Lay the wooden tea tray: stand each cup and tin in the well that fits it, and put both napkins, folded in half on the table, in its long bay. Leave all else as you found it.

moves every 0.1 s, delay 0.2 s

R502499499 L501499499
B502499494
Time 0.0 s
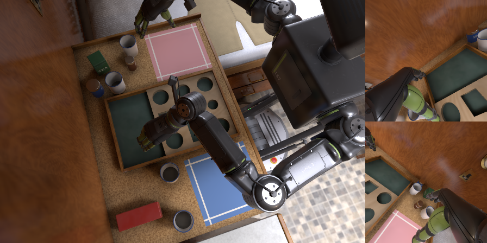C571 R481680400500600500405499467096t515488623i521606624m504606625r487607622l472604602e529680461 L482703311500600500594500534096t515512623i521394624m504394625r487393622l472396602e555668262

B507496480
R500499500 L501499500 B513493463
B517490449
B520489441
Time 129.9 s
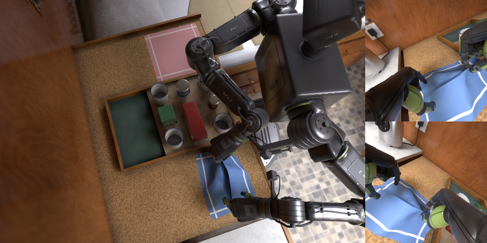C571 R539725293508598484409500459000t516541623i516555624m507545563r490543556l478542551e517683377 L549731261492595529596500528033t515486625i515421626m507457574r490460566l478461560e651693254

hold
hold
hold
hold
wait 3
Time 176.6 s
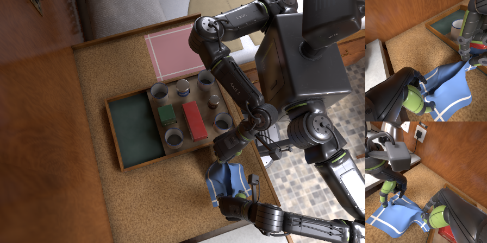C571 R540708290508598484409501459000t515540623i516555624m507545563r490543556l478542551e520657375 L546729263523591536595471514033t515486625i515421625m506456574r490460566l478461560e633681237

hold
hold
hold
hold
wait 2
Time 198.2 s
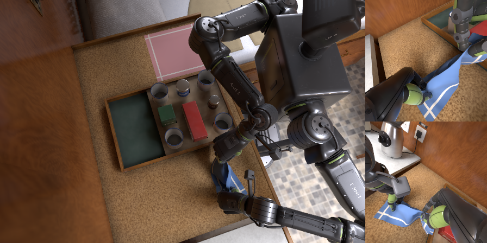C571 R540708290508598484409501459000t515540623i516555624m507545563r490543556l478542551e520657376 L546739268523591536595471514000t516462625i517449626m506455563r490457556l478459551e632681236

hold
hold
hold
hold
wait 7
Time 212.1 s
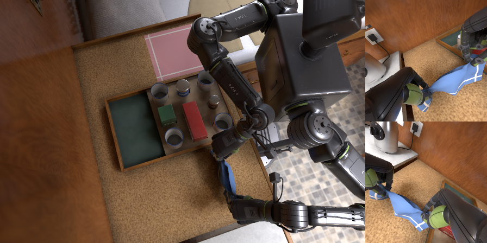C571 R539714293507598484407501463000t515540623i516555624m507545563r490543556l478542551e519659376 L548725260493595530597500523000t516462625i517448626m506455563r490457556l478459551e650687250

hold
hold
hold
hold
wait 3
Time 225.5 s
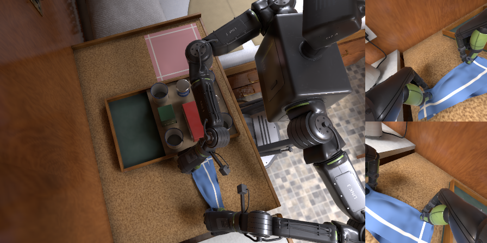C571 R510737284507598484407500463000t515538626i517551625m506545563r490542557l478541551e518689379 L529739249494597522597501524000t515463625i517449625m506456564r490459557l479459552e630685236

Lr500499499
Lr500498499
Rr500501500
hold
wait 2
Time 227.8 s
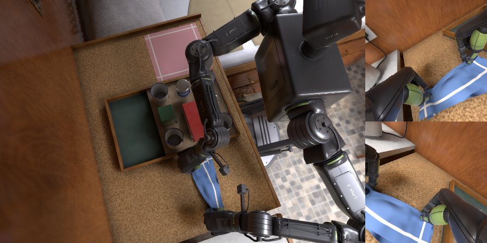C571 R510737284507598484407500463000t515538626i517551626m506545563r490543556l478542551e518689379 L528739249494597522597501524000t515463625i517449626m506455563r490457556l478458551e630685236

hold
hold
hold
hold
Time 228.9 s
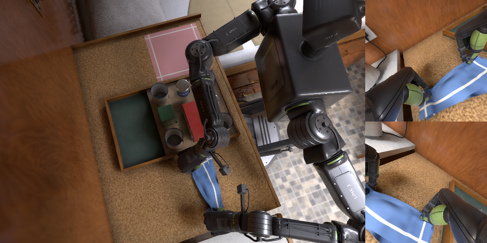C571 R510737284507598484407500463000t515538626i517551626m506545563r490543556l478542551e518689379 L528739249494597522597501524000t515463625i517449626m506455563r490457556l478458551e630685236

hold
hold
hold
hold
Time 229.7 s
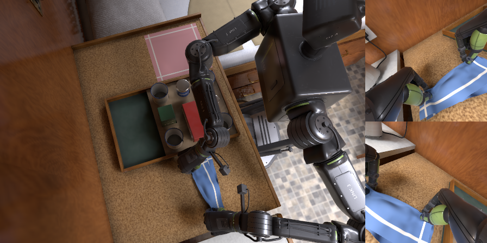C571 R510737284507598484407500463000t515538626i517551626m506545563r490543556l478542551e518689379 L528739249494597522597501524000t515463625i517449626m506455563r490457556l478458551e630685236

hold
hold
hold
hold
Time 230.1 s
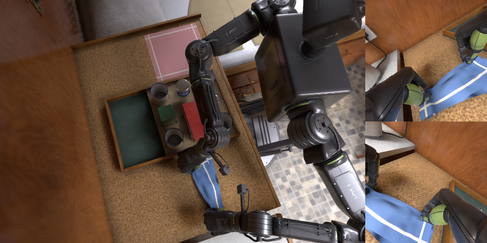C571 R510737284507598484407501463000t515538626i517551626m506545563r490543556l478542551e518689379 L528739249494597522597501524000t515463625i517449626m506455563r490457556l478458551e630685236

hold
hold
hold
hold
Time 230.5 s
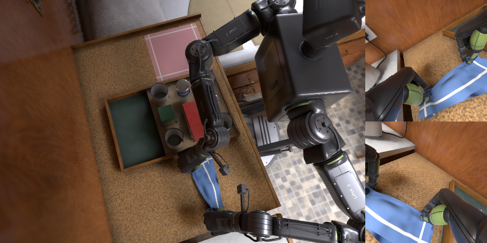C571 R510737284507598484407500463000t515538626i517551626m506545563r490543556l478542551e518689379 L528739249494597522597501524000t515463625i517449626m506455563r490457556l478458551e630685236

hold
hold
hold
hold
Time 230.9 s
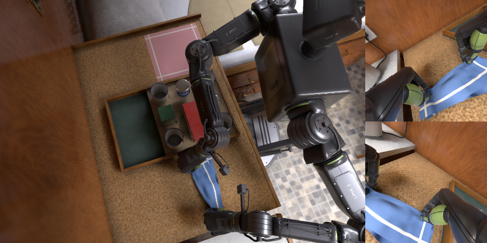C571 R510737284507598484407501463000t515538626i517551626m506545563r490543556l478542551e518689379 L528739249494597522597501524000t515463625i517449626m506455563r490457556l478458551e630685236

hold
hold
hold
hold
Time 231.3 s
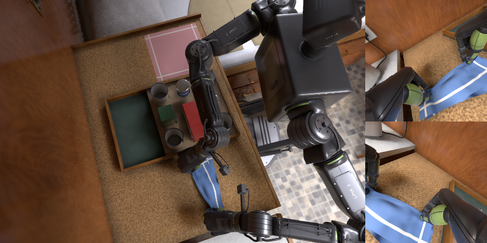C571 R510737284507598484407501463000t515538626i517551626m506545563r490543556l478542551e518689379 L528739249494597522597501524000t515463625i517449626m506455563r490457556l478458551e630685236

hold
hold
hold
hold
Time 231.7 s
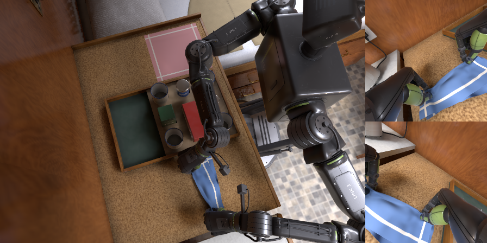C571 R510737284507598484407501463000t515538626i517551626m506545563r490543556l478542551e518689379 L528739249494597522597501524000t515463625i517449626m506455563r490457556l478458551e630685236

hold
hold
hold
hold
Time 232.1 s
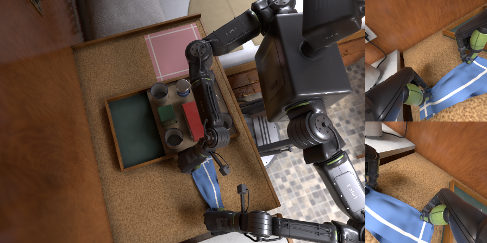C571 R510737284507598484407501463000t515538626i517551626m506545563r490543556l478542551e518689379 L528739249494597522597501524000t515463625i517449626m506455563r490457556l478458551e630685236

hold
hold
hold
hold
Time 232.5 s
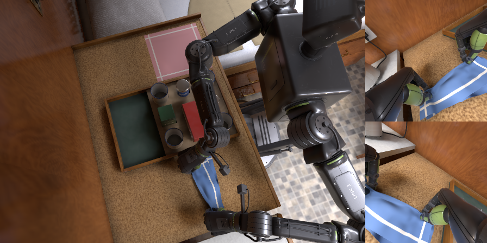C571 R510737284507598484407501463000t515538626i517551626m506545563r490543556l478542551e518689379 L528739249494597522597501524000t515463625i517449626m506455563r490457556l478458551e630685236

hold
hold
hold
hold
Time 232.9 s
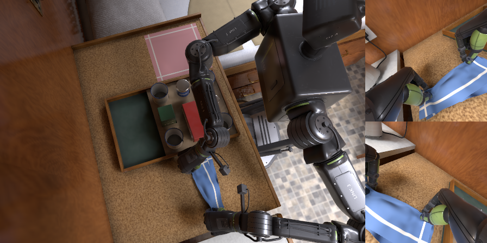C571 R510737284507598484407501463000t515538626i517551626m506545563r490543556l478542551e518689379 L528739249494597522597501524000t515463625i517449626m506455563r490457556l478458551e630685236

hold
hold
hold
R500498501500501501500 L500497501
R500494501 L500495501500500499500
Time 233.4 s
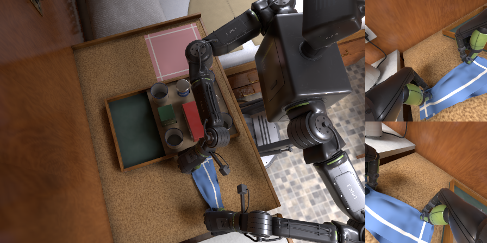C571 R510737284507598484407501463000t515538626i517551626m506545563r490543556l478542551e518689379 L528739249494597522597501524000t515463625i517449626m506455563r490457556l478458551e630685236

R500488500 L499491501
R499483500 L497487501
R498479500 L495484501
R497478500e500487495 L495484500
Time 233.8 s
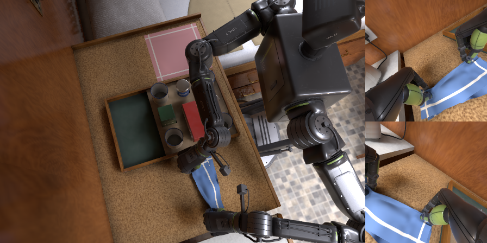C571 R509733284506598484407500464000t515538626i517551626m506545563r490543556l478542551e517687378 L528736249495597522597500524000t515463625i517449626m506455563r490457556l478458551e629685236

R498486500e500489497 L497489500
hold
L500499501
L500499501
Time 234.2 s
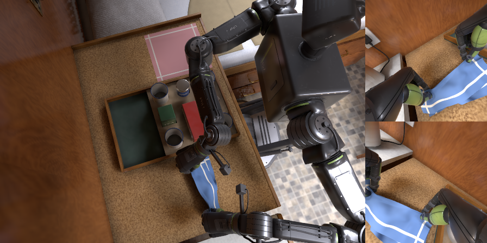C571 R508727283506598484407500464000t515538626i517551626m506545563r490543556l478542551e517683378 L526732249495597522597500524000t515463625i517449626m506455563r490457556l478458551e628685235

hold
hold
hold
hold
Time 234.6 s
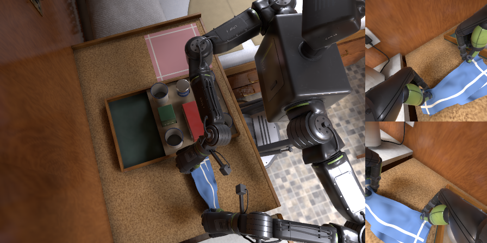C571 R508728283506598484407500464000t515538626i517551626m506545563r490543556l478542551e517683378 L526732249495597522597500524000t515463625i517449626m506455563r490457556l478458551e628685235

hold
hold
hold
hold
hold
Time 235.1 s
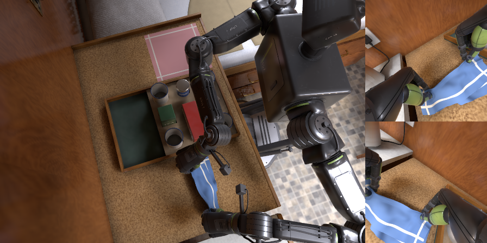C571 R508728283506598484407500464000t515538626i517551626m506545563r490543556l478542551e517683378 L526732249495597522597500524000t515463625i517449626m506455563r490457556l478458551e628685235

hold
hold
hold
hold
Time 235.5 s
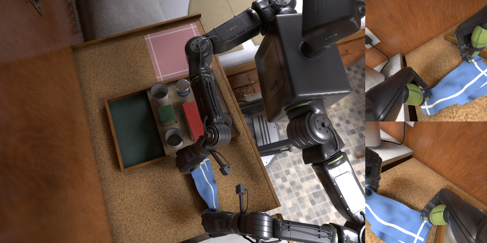C571 R508728283506598484407500464000t515538626i517551626m506545563r490543556l478542551e517683378 L526732249495597522597500524000t515463625i517449626m506455563r490457556l478458551e628685235

hold
hold
hold
hold
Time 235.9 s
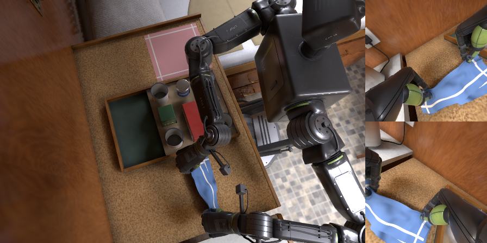C571 R508728283506598484407500464000t515538626i517551626m506545563r490543556l478542551e517683378 L526732249495597522597500524000t515463625i517449626m506455563r490457556l478458551e628685235

hold
hold
hold
hold
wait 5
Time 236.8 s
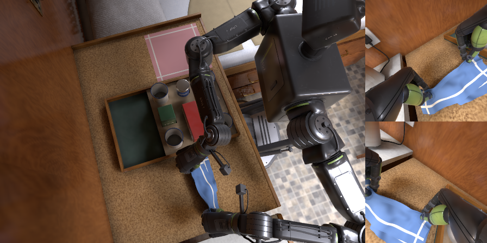C571 R508728283506598484407500464000t515538626i517551626m506545563r490543556l478542551e517683378 L526732249495597522597500524000t515463625i517449626m506455563r490457556l478458551e628685235

hold
hold
hold
hold
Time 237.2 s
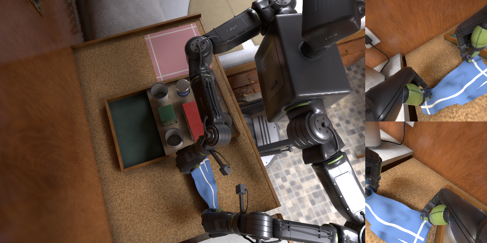C571 R508728283506598484407500464000t515538626i517551626m506545563r490543556l478542551e517683378 L526732249495597522597500524000t515463625i517449626m506455563r490457556l478458551e628685235

hold
hold
hold
hold
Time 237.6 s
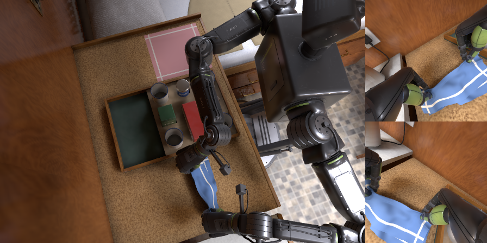C571 R508728283506598484407500464000t515538626i517551626m506545563r490543556l478542551e517683378 L526732249495597522597500524000t515463625i517449626m506455563r490457556l478458551e628685235

hold
hold
hold
hold
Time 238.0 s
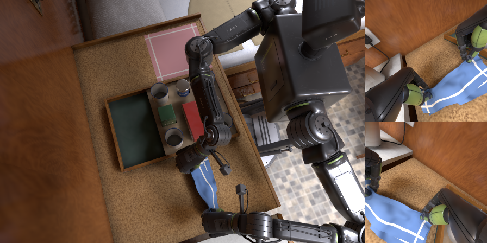C571 R508728283506598484407500464000t515538626i517551626m506545563r490543556l478542551e517683378 L526732249495597522597500524000t515463625i517449626m506455563r490457556l478458551e628685235

hold
hold
hold
hold
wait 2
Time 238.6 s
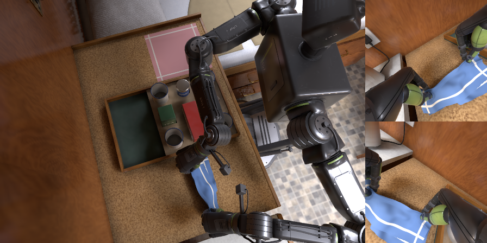C571 R508728283506598484407500464000t515538626i517551626m506545563r490543556l478542551e517683378 L526732249495597522597500524000t515463625i517449626m506455563r490457556l478458551e628685235

hold
hold
hold
hold
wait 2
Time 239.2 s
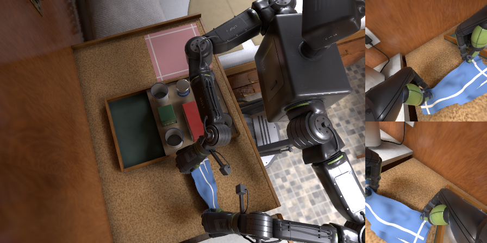C571 R508728283506598484407500464000t515538626i517551626m506545563r490543556l478542551e517683378 L526732249495597522597500524000t515463625i517449626m506455563r490457556l478458551e628685235

hold
hold
hold
hold
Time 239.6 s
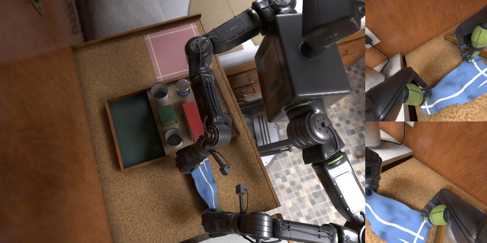C571 R508728283506598484407500464000t515538626i517551626m506545563r490543556l478542551e517683378 L526732249495597522597500524000t515463625i517449626m506455563r490457556l478458551e628685235

hold
hold
hold
hold
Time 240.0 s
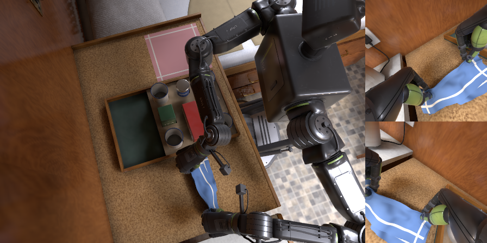C571 R508728283506598484407500464000t515538626i517551626m506545563r490543556l478542551e517683378 L526732249495597522597500524000t515463625i517449626m506455563r490457556l478458551e628685235

hold
hold
hold
hold
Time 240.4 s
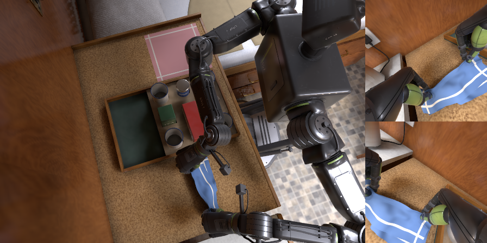C571 R508728283506598484407500464000t515538626i517551626m506545563r490543556l478542551e517683378 L526732249495597522597500524000t515463625i517449626m506455563r490457556l478458551e628685235

hold
hold
hold
hold
hold
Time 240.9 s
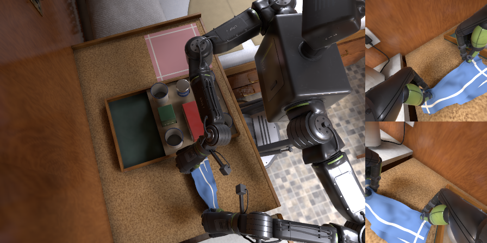C571 R508728283506598484407500464000t515538626i517551626m506545563r490543556l478542551e517683378 L526732249495597522597500524000t515463625i517449626m506455563r490457556l478458551e628685235

hold
hold
hold
R496488501 L494491499
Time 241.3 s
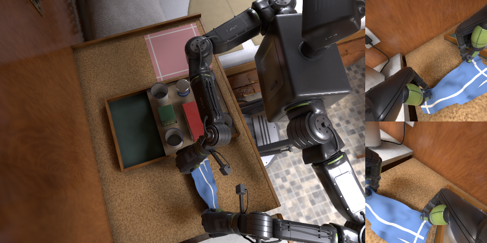C571 R508728283506598484407500464000t515538626i517551626m506545563r490543556l478542551e517683378 L526732249495597522597500524000t515463625i517449626m506455563r490457556l478458551e628685235

R491476500 L486481496500500501500
R484465498501500500500e500469495 L477470494
R479458497e503454496 L470464493
R474454499e505453497 L465460496
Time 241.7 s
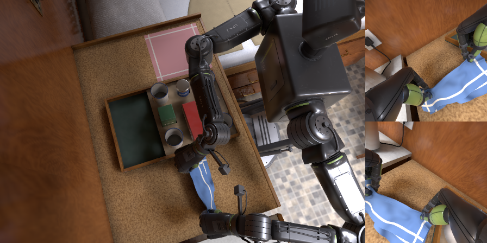C571 R506721283506598484407500463000t515538626i517551626m506545563r490543556l478542551e517676377 L522727247494597522597500524000t515463625i517449626m506455563r490457556l478458551e622683232

R472456504e504466502 L462462502
R470467519e496480514 L462471518
R469481535e488490529 L464482533
R469491544 L466491543
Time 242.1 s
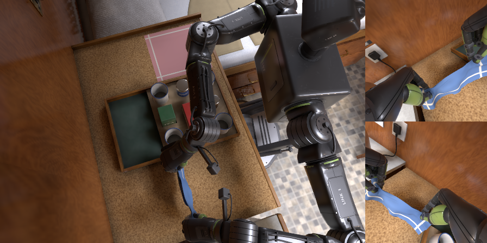C571 R495702283506599485407500463000t515538626i517551626m506545563r490543556l478542551e517661380 L506711246494597522597500524000t515463625i517449626m506455563r490457556l478458551e604677228

R471495546 L468495546500501500500
R473498547 L471498547
R475499547 L474499547
R479499549e493502543 L478500549e459484510
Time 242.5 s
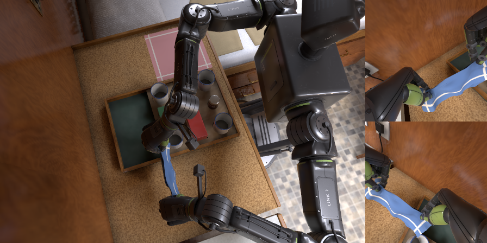C571 R480699302506599484407500463000t515538626i517551626m506545563r490543556l478542551e510661398 L491708264495597522597500523000t515463625i517449626m506455563r490457556l478458551e584670228

R482500551500500499500e495503543 L482500551
R484501552e498504544 L484499553
R485502552e500509542 L485502553
R486504551e502513540 L486504551
